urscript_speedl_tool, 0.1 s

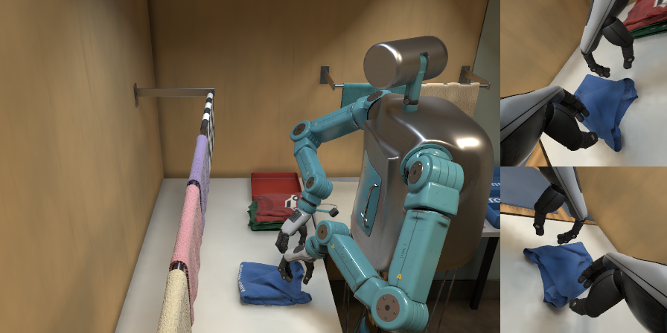R 143 891 1182, 6 100 0, -89 6 -44, 32, tips 15 23 124, 21 70 125, 4 70 125. L 144 891 1045, 6 100 0, 90 -6 -43, 32, tips 15 -23 124, 21 -71 126, 4 -70 125. Base. Camera 986, 0 45 89, 100 0 0

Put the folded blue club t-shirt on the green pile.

speedl(in_tool([-0.027, 0.051, -0.023, -0.11, -0.07, -0.01]), a=5) # right
rq_move(169) # right
set_thumb([0.000, 0.000, 0.000]) # right
set_index([0.000, 0.000, 0.000]) # right
set_middle([0.000, 0.000, 0.000]) # right
speedl(in_tool([-0.030, -0.059, -0.021, 0.10, -0.06, 0.00]), a=5) # left
rq_move(167) # left
set_thumb([0.000, 0.000, 0.000]) # left
set_index([0.000, 0.000, 0.000]) # left
set_middle([0.000, 0.000, 0.000]) # left
set_base([0.000, 0.000, 0.00])
